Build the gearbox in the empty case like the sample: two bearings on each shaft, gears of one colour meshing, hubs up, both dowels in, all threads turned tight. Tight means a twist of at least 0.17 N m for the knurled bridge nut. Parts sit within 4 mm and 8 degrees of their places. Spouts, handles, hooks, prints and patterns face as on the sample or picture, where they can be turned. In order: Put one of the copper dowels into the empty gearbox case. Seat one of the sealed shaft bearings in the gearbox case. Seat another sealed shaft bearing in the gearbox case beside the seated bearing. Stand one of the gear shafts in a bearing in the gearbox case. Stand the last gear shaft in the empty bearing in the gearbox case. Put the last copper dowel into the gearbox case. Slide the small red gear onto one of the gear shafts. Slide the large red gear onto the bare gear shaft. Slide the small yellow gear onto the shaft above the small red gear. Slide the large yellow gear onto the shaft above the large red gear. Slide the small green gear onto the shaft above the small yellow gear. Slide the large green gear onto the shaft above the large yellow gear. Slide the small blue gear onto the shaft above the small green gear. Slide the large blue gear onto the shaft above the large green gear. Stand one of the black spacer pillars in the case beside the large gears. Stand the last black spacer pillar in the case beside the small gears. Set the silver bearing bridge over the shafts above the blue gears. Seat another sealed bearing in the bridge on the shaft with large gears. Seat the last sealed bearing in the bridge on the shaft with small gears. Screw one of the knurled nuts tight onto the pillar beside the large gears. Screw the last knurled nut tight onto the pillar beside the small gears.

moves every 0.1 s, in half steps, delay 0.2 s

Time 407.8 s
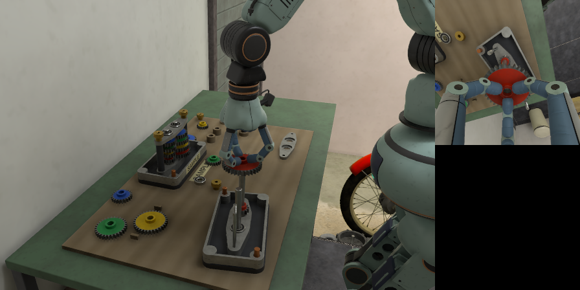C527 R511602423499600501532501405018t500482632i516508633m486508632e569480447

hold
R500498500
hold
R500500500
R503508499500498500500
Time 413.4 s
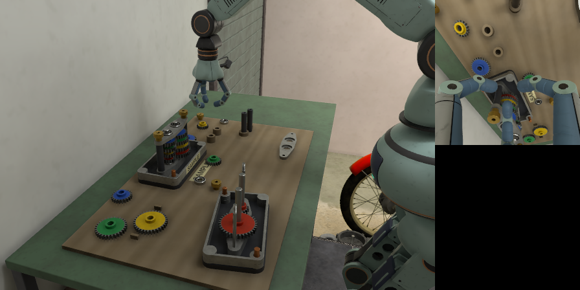C527 R491609537498600501527502404035t500474632i522512633m478513633e558501501

R483534605500506500500
R483542601
R484556592501504503500
R486568580501504503500
R491570552
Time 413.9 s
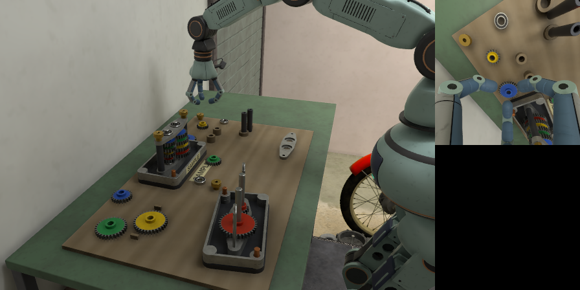C527 R487620565497600501523501403035t500474632i522512633m478513633e554526517

R496564528502502501500
R496538511
hold
hold
hold
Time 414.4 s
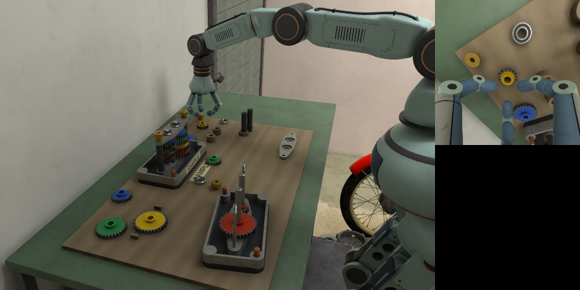C527 R486633572497600501521501402035t500474632i522512633m478513633e554546521

hold
hold
R500524500502500501500
R500546500504500501500
R500550500
R500538500
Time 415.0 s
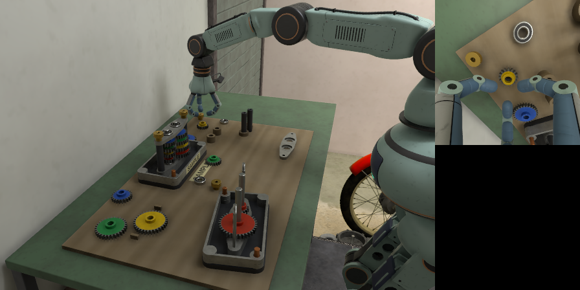C527 R486636572497600502521503402035t500474632i522512633m478513633e553548521

R500522500
hold
hold
Rt500506500i495498500m504498500
hold
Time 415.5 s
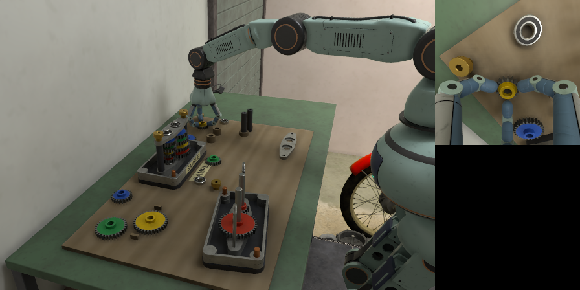C527 R486643572496600503521503402035t500474632i522512633m478513633e553552521

Ri495498500m504498500
Rt500503500i495497500m504498500
Rt500502500i496497500m504498500
Rt500503500i498498500m504497500
Rt500498500i500500499m502499500
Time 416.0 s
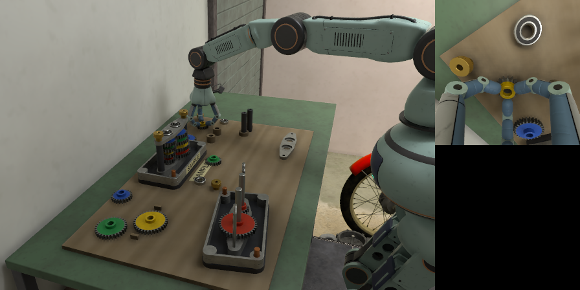C527 R486643572496600503521503402022t500480632i516510633m483510633e553552521

Rt500506496i489494492m510494493
Rt500513491i481489485m517490486
Rt500514491i481489485m517490485
hold
R501488496
R502476490i482488486
